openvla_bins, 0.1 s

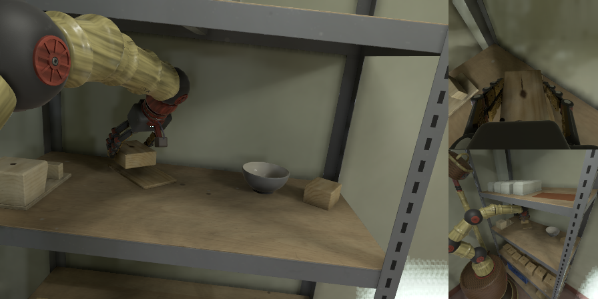R -264 -7 916, -53 48 70, 76 -9 65, 89. Camera 345, 10 -96 -27

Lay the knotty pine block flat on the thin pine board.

134 131 128 129 124 128 154
